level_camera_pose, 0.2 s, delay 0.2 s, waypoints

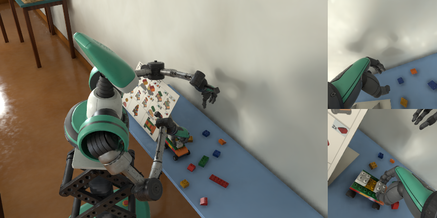R 112 1208 1217, 1 100 0, 86 -1 50, 25, tips 15 24 124, 23 64 126, 6 65 125, -10 43 55, -22 42 51. L 257 1032 1333, 0 100 0, -66 0 -75, 44, tips 15 -17 124, 24 -76 126, 6 -76 125, -10 -40 66, -21 -39 59. Base. Camera 1285, 2 63 78, 100 -3 0
R528802554501600500586499550025t500500500i500500500m500500500r500500500l500500500 L564758583500600500434500425044t500500500i500500500m500500500r500500500l500500500 B500500500

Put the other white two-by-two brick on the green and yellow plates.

R528803554500600499586500551012t504531489i498482494m500487494 L564758583500600500435500424044l501500500 B500500501
